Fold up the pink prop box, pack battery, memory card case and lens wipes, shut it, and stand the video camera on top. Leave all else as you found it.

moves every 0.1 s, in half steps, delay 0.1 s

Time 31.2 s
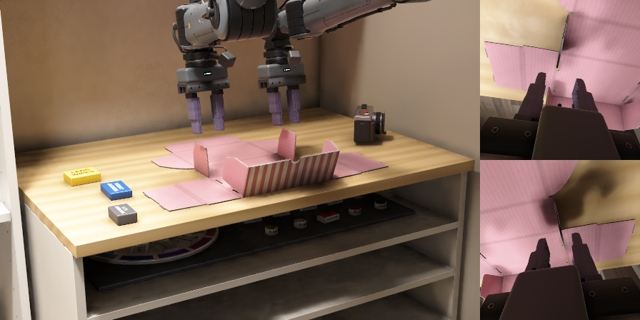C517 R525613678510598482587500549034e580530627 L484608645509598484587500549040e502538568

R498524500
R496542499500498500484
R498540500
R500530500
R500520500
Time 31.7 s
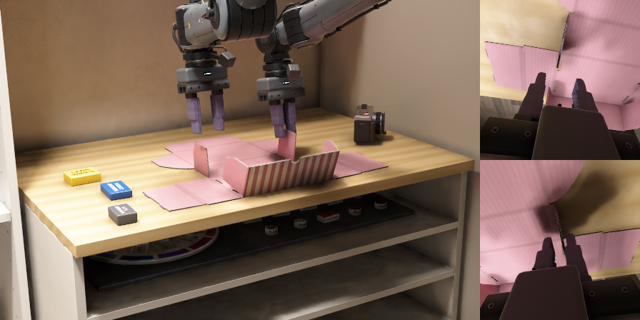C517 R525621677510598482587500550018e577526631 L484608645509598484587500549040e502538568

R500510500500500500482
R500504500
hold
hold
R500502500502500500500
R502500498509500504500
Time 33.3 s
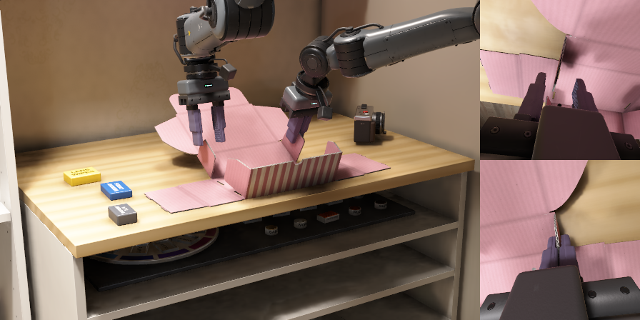C517 R529620670475587543587500549006e620545610 L484616643510598484587500549040e501537568

R509508486524500511500 L502534492500500500463
R511514488513500505500 L502520492
R508514493 L500508498
hold
R505514495500500498540
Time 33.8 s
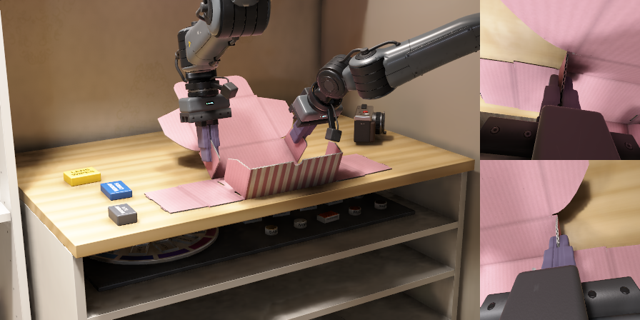C517 R530619668466573559587501549002e626545608 L484623642509598484587500549007e500536569

R505514495500500498540
R505514495500498498540
R507514495500498498540
R502506500502500500538 L503506497
hold
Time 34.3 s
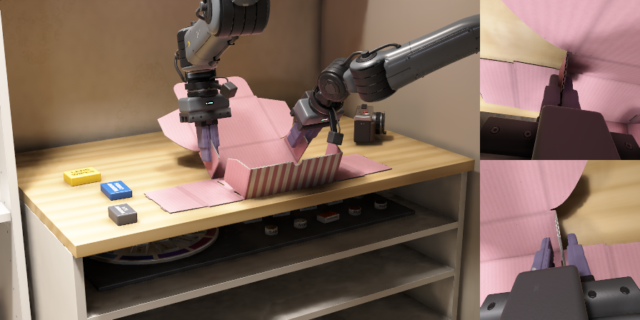C517 R531621667467573559587500550030e626545608 L484623642510598483587500549006e499536570

hold
hold
hold
hold
hold
R506502493498500500500 L503506495507498506500
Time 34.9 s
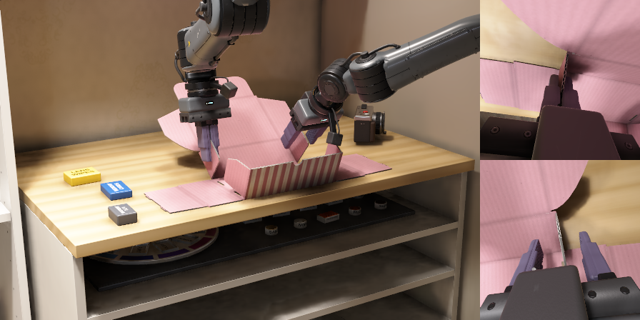C517 R530620668466573560587500550054e625545608 L484623642510598483587500549006e500536570

R514504483496500499500 L504508491520498513500
R523508472495500497500 L507512487531500517500
R524510466493500496500 L508514483536500520500
R523512468493500496500 L510518482538500521500
R525518469493500494500 L510522482540500523500
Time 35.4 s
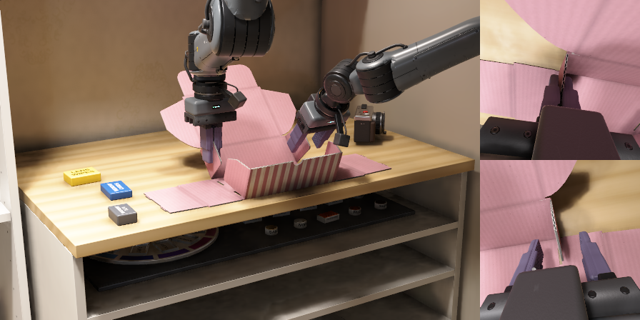C517 R534622663468576557587500550054e629545605 L485623641498600503587500550007e501543553

R523518470493500494500 L510524482535500520500
R517514477495500497500 L510526484528502514500
R513510488 L509526486516502510500
L506526489
R502500498
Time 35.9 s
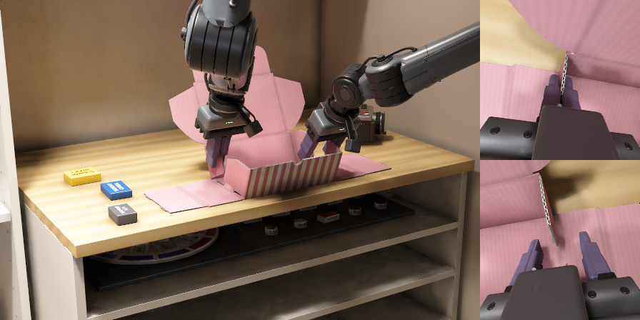C517 R539626656470580553587500550054e632545602 L486624639481592534587500550007e494545534

hold
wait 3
R504500499
hold
hold
R504500499 L503522495500500500500
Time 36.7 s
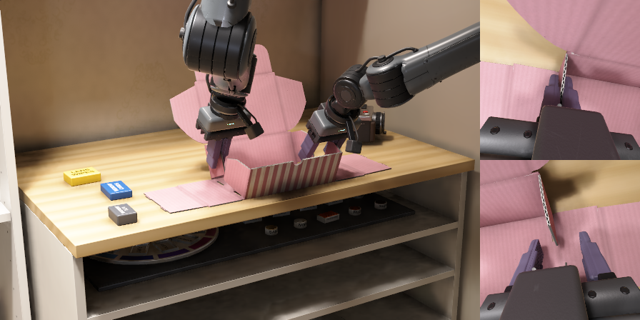C517 R539626656470580553587500550054e632545602 L487624638480592534587500550007e494545534

R505500497 L506522493507500504500
R506500493 L506520491513500507500e483498484
R504500491 L504518491514502509500e483498484
R504500493 L504518491514502509500e493498486
R506500493 L506518491e500498492
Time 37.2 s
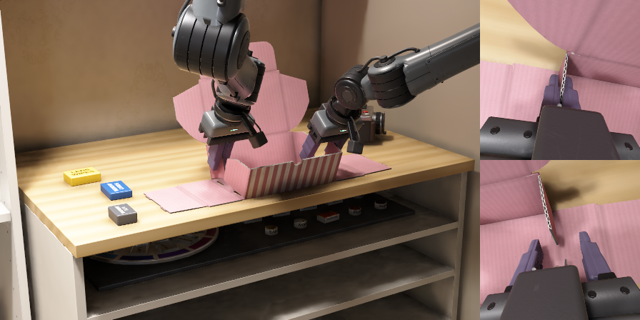C517 R540626655470580553587500550054e633545602 L487624637475587543586500550007e491545530

R506500493500502500500 L506518489500500500500
R504502493 L507518487
R502502490 L509520486
L509518486
L509516486
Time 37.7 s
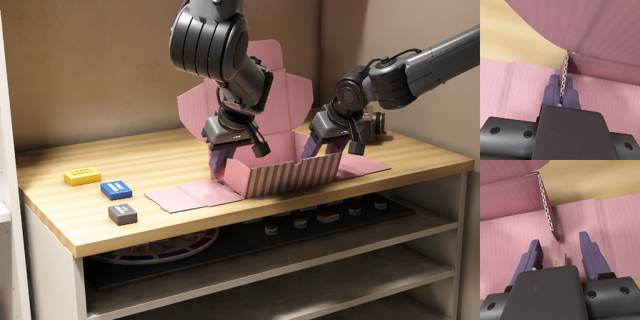C517 R541626653471580553587500549054e634545601 L488625636473584547586500550007e491544528

R502500498
hold
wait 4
R500502498
R501502496
hold
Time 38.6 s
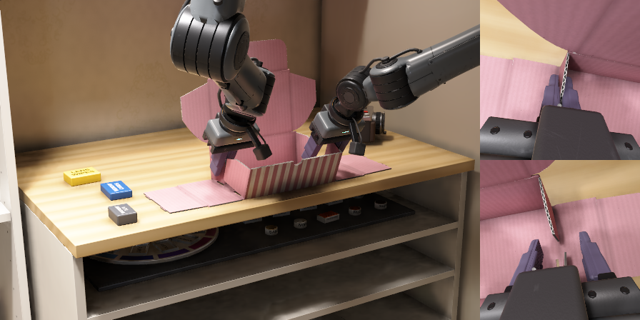C517 R541626653471580553587500549054e634545600 L488626635473584547586500550006e491545527

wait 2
L506512489
R500502498500500500476 L507514487
R498512502e494500509 L509516486
R493520505498500500466 L509516486
R490514510
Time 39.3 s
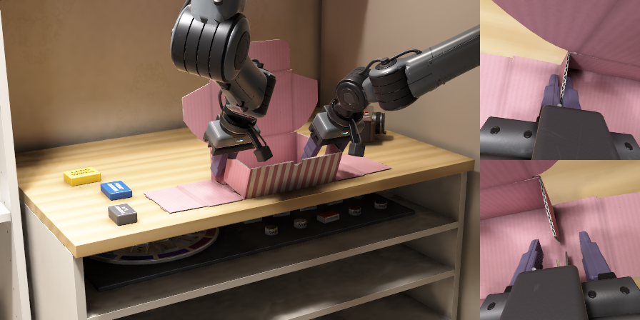C517 R540627653471580553587500549054e633545601 L489627634473584547586500550007e491545527

R488508508
R488508508
R489508506
R494508501
hold
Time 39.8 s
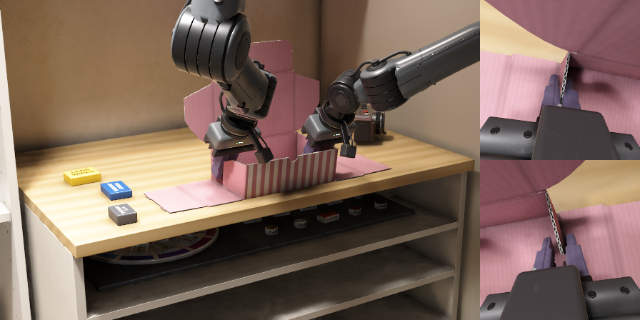C517 R536628656471580552587500549020e629545603 L489627634473584547586500550006e491545527

hold
R503504497502500500480
hold
hold
hold
hold
